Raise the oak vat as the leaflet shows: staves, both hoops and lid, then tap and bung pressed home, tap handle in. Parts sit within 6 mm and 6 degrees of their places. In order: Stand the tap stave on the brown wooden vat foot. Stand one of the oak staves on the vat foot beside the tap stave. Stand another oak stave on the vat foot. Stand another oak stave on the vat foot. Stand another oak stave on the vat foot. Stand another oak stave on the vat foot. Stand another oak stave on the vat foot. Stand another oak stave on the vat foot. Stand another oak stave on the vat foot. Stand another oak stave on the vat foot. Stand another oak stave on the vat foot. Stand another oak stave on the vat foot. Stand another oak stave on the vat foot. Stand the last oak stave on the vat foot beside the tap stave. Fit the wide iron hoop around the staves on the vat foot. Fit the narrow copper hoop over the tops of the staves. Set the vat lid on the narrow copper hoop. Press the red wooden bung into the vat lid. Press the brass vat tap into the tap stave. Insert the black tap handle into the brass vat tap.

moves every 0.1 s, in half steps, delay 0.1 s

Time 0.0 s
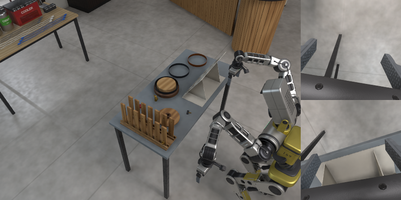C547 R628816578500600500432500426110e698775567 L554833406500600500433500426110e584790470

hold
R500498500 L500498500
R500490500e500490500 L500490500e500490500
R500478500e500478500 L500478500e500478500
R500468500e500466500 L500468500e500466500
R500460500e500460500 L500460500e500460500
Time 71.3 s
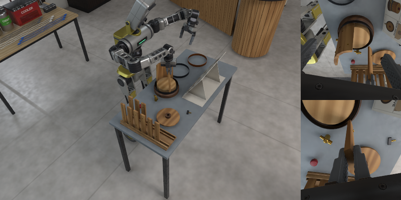C547 R516813607504600498600495495011e463755561 L548786666472594481555500416110e552768739

R545498611502418502500
R532504602502426500500
R521508588502438500500
R510506561502464500500
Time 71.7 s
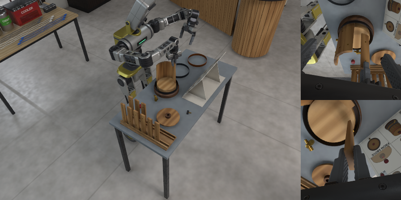C547 R525813627503600501589497545011e475757572 L548786666471594481555500416110e552768739

R503506535
R499504514
hold
hold
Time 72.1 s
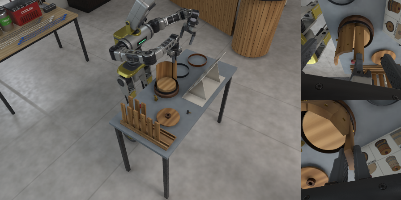C547 R526814636502600502581497559011e480758579 L548786666471594481555500416110e552768739

R498508502
R495518505
R497530505
R500536502
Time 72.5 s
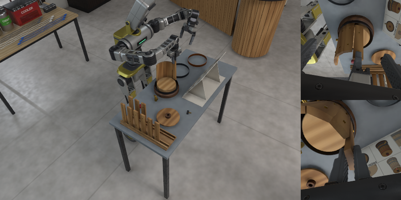C547 R525818637502600502581497559011e480760579 L548786666471594481555500416110e552768739

R500536500
R500530500
R500522500
R500514500
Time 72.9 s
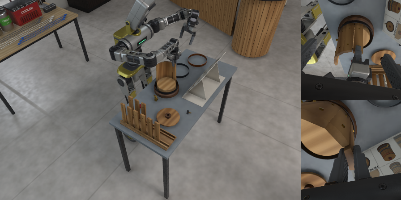C547 R525824637503600502581497559011e481763579 L548786666471594481555500417110e552768739

hold
hold
R498502500500500500510
R498502500500500500504
R500502498
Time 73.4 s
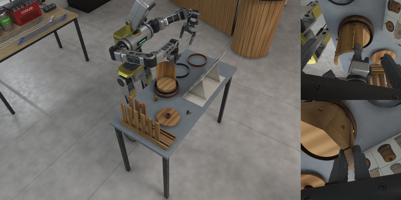C547 R525825637503600502581497559017e481764578 L548786666471594481555500416110e552768739

hold
R500496500
R500490500
R500480500
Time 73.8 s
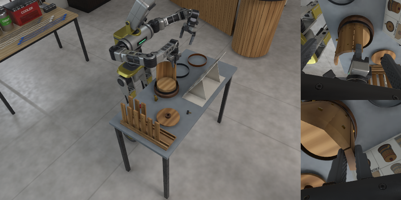C547 R525825637503600502581497559015e481763578 L548786666471594481555500417110e552768739

R500468500
R498456500
R498448500
R489444484500514500500
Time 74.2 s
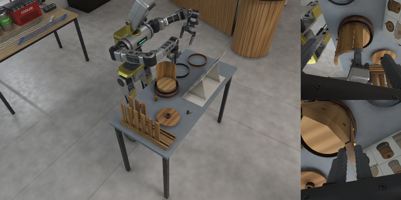C547 R525817637503600502581497559015e480759578 L548786666471594481555500417110e552768739

R474444456500542502500
R459456431499564504504e450464445
R448476412499574504500e434472432
R444494405500576502505e423484425
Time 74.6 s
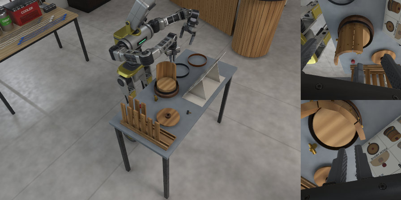C547 R519807626502600501596498528019e470752568 L548786666471594481555500416110e552768739

R442504403500578502500
R441506400499578504504
R441508400497576504500
R442508403497576504505
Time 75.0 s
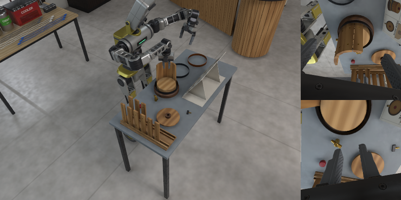C547 R506808605501600500596499471028e451752553 L548786666471594481555500417110e552768740

R442508403498578502500
R442508403498578502504e403504466
R442508403498576502500e403504474
R442508403496576501504
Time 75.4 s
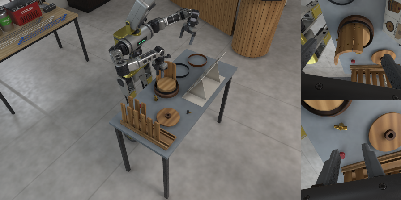C547 R495809587500600499569499428037e435753547 L548786666471594481555500417110e552768739

R443508401496578501500
R442508403496578501500
R442508403496576499500
R444512403496576499500
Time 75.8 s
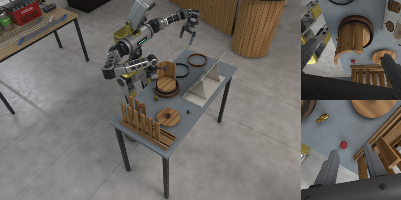C547 R480811563498600497511497401041e410758544 L548786666471594481555500416110e552768740

R442516403494576499500
R448526412494572501500
R456534426496564499500e460518508
R470538447496548499500e472510507
